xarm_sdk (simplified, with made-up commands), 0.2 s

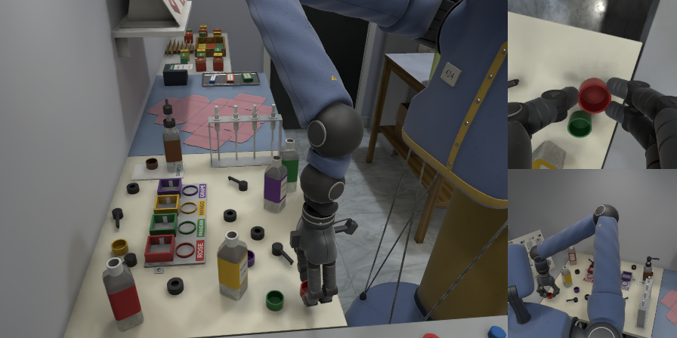R 590 197 63, 0 2 -100, 3 100 2, 29, tips 0 -26 176, 15 25 178, -15 26 178. Base. Camera 848 684 710, -22 -80 -55, -96 26 0
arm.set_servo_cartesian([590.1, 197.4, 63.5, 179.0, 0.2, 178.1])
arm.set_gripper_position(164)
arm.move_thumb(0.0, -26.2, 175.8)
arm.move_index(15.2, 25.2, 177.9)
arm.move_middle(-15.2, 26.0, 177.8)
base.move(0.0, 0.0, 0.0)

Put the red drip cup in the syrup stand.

arm.set_servo_cartesian([614.1, 175.6, 117.4, 179.1, 0.1, 178.1])
arm.set_gripper_position(81)
arm.move_thumb(0.0, -19.5, 173.6)
arm.move_index(15.2, 19.4, 176.6)
arm.move_middle(-15.2, 19.1, 176.0)
base.move(0.2, 0.2, 0.0)
